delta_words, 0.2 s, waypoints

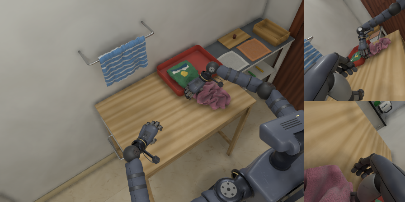R 159 1247 918, -12 98 13, -82 -3 -58, 44, tips 15 17 124, 21 77 125, 4 77 125, -13 77 122, -28 79 109. L -61 1087 573, 23 88 41, -43 47 -77, 44, tips 15 -17 124, 21 -76 125, 4 -76 126, -13 -77 122, -28 -79 109. Base. Camera 2099, -7 81 58, 100 8 0

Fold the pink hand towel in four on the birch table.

R right 3 down 15 away 2 cw 1 open 1t500499500i500500500m500500500r500500500l500500500 L down 1 tipaway 0 open 1t500500500i500500500m500501500r500500500l500501500 B500500500
